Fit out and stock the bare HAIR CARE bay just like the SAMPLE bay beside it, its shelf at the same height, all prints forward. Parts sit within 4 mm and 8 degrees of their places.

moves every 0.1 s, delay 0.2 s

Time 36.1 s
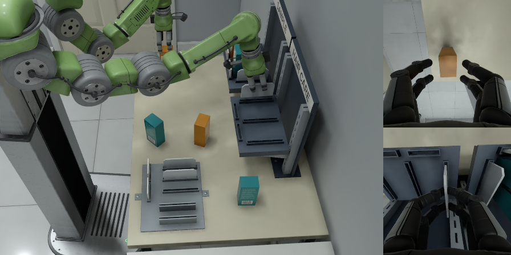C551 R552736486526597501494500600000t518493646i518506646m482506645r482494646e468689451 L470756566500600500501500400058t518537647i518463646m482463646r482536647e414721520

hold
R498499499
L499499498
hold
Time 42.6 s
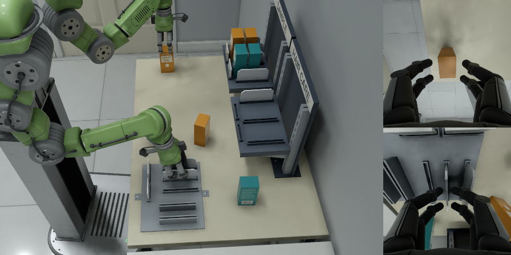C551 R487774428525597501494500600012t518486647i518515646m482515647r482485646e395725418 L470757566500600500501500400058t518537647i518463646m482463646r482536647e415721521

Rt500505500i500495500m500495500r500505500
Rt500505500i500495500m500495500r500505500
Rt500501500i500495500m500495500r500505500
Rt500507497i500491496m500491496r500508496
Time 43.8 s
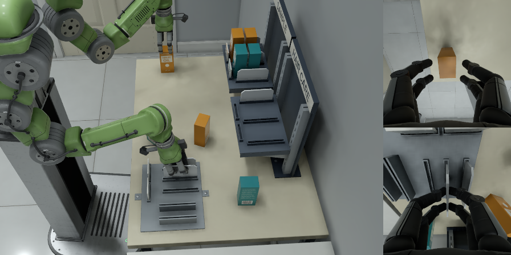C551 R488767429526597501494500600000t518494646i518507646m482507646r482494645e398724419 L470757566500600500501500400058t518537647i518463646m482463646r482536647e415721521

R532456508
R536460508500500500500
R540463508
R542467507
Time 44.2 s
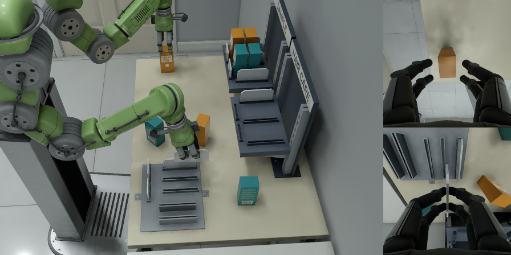C551 R500749432526597501494500600000t518494646i518507646m482507646r482494645e415721421 L470756566500600500501500400058t518537647i518463646m482463646r482536647e415721521

R545470506
R547473504
R549477503
R551482502
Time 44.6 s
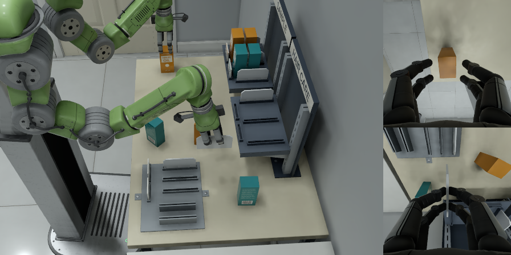C551 R519737435525597501494500600000t518494646i518507646m482507646r482494645e436713424 L470756566500600500501500400058t518537647i518463646m482463646r482536647e414721521

R552490503500499498500
R552497505
R548505508
R542508511
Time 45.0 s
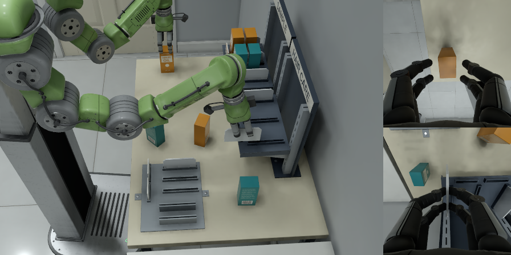C551 R541733437526597501493501600000t518494646i518507646m482507646r482494645e455704427 L471757566500600500501500400058t518537647i518463646m482463646r482536647e414721520

R530509509
R518506506
R506504503
R500501501
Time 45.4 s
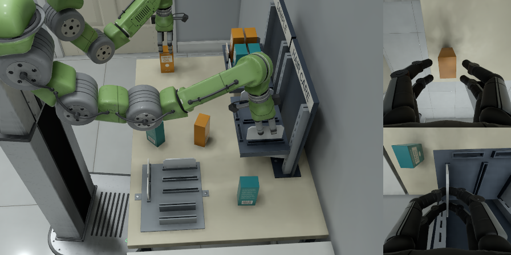C551 R555736441526597501493501600000t518494646i518507646m482507646r482494645e465698429 L471757566500600500501500400058t518537647i518463646m482463646r482536647e414721520

hold
hold
hold
hold
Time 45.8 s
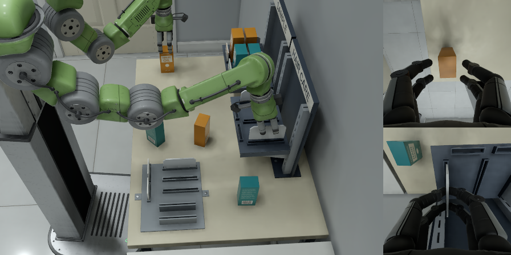C551 R555736441527596501493501600000t518494646i518507646m482507646r482494645e465698429 L470756566500600500501500400058t518537647i518463646m482463646r482536647e414721520

hold
hold
R499502499501499500500
R500505498501498501500
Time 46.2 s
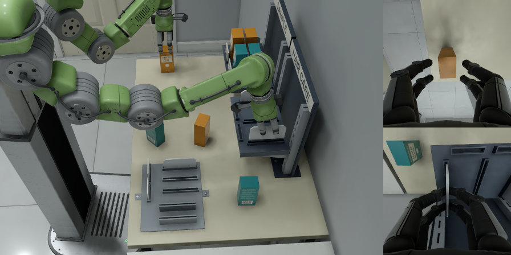C551 R555736441527596501493501600000t518494646i518507646m482507646r482494645e465698429 L471757566500600500501500400058t518537647i518463646m482463646r482536647e414721520

R500508498501498501500
R499509498
R498510499
R499508499
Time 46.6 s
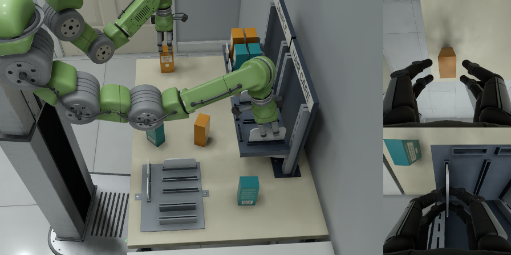C551 R555739441526597503491499600000t518494646i518507646m482507646r482494645e465699428 L470757566500600500501500400058t518537647i518463646m482463646r482536647e414721520

R499505499
hold
hold
hold
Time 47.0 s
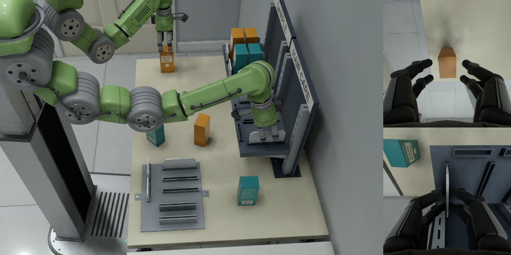C551 R555742440526597503491499600000t518494646i518507646m482507646r482494645e465700428 L470757566500600500501500400058t518537647i518463646m482463646r482536647e414721520

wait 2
R498499500t500526483i500462472m500463473r500536474
Rt500512494i500482491m500483491r500517491
Rt500499500i500500501m500500501r500500501
R498499499t500499500i500501500m500501500r500499500
Rt500499500i500501500m500501500r500499500
Rt500499499i500502499m500501499r500499499
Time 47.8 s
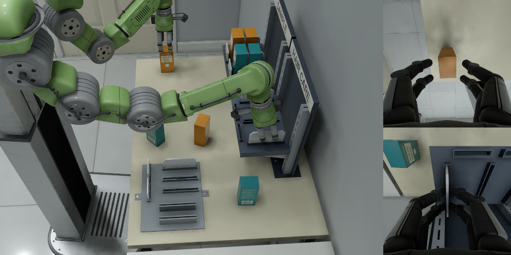C551 R555742441526597503491499600000t518492646i518509647m482508647r482492647e464700428 L470757566500600500501500400058t518537647i518463646m482463646r482536647e414721520

Rt500496499i500504499m500504499r500497499
R499498499t500489500i500510500m500510500r500490500
R499493500t500491500i500508500
R498486500t500494501r500493501
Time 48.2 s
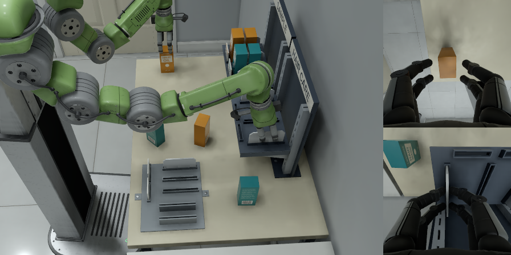C551 R555742440526597503491499600006t518489646i518512646m482511646r482489646e464700428 L470757566500600500501500400058t518537647i518463646m482463646r482536647e414721520

R496478499i500502500
R491474498
R478479497
R464489497
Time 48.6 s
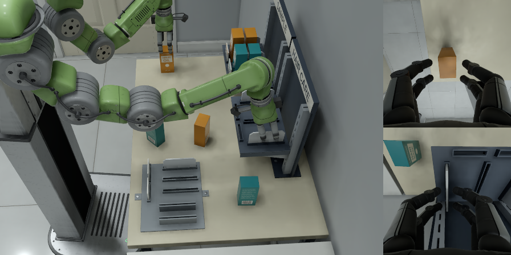C551 R555737441526597503491499600021t518481646i518518646m482519647r482481647e465699428 L471757566500600500501500400058t518537647i518463646m482463646r482536647e414721520

R453502497
R447511497
R446520499
R449526500500501501500e454523496
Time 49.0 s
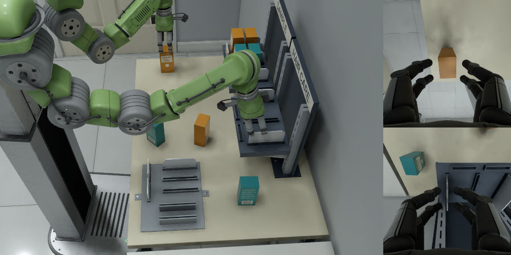C551 R540733439527596503491499600021t518481647i518519646m482519647r482481647e451706427 L470757566500600500501500400058t518537647i518463646m482463646r482536647e414721520

R452531501e454522495
R453533501e452521495
R453534502
R454534501500501501500
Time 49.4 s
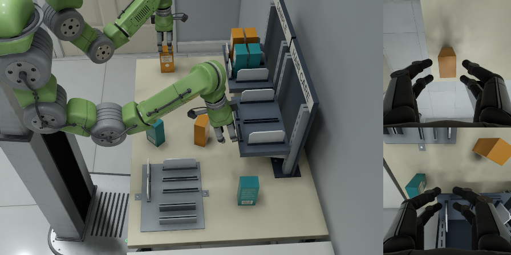C551 R519743439526596503492499600021t518481647i518519646m482519647r482481647e431716425 L470757566500600500501500400058t518537647i518463646m482463646r482536647e414721521

R454534500
R455534499
R458532498
R462529498
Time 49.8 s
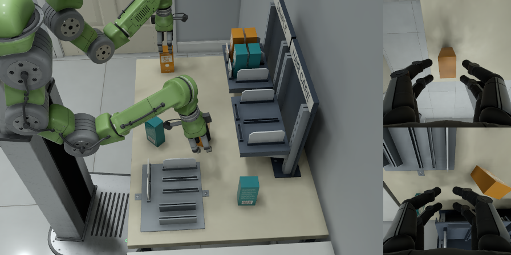C551 R501757440526597502493499600021t518481647i518519646m482519647r482481647e411723421 L470756566500600500501500400058t518537647i518463646m482463646r482536647e414721521

R471522499500501500500
R481514500
R491507500
hold
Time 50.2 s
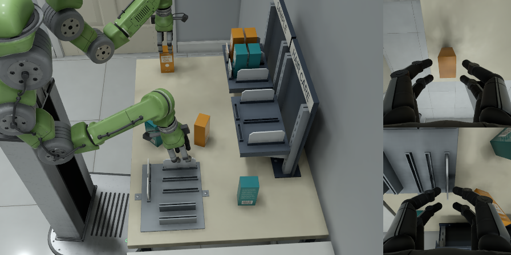C551 R487768439526597502494500600021t518481647i518519646m482519647r482481647e398725418 L470756566500600500501500400058t518537647i518463646m482463646r482536647e415721521

hold
hold
hold
R499507500t500503500i500498500m500497500r500503500
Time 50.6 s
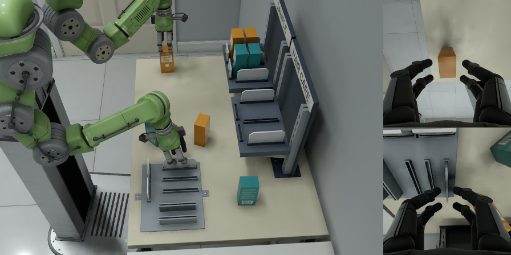C551 R486769439526597502494499600021t518481647i518519646m482519647r482481647e397725418 L470757566500600500501500400058t518537647i518463646m482463646r482536647e415721521

R499515500t500505500i500496500m500495500r500505500
R499518500t500505500r500505500
R499515499t500505500i500496500m500495500r500505500
R499510499t500505500i500496500m500495500r500505500
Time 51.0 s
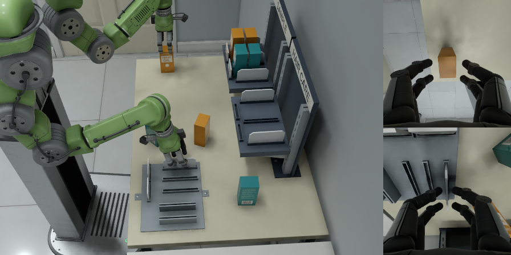C551 R486774439526597502494500600014t518485647i518516646m482516647r482485647e397725417 L470756566500600500501500400058t518537647i518463646m482463646r482536647e415721521

R499503499499500500500t500505500i500496500m500495500r500505500
R499500500t500505500i500496500m500495500r500505500
Rt500505500i500496500m500495500r500505500
Rt500505500i500496500m500495500r500505500
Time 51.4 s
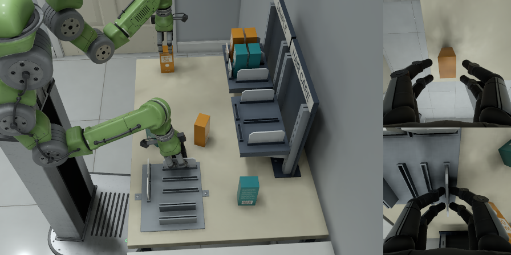C551 R486776439525597501494500600004t518491647i518511646m482510647r482490647e397726417 L470756566500600500501500400058t518537647i518463646m482463646r482536647e415721521

Rt500500499i500495500m500500499r500501500
Rt500507496i500490496m500489495r500511495
R499499500t500520488i500473484m500471483r500528483
R499493500t500531480i500461471m500459470r500541469
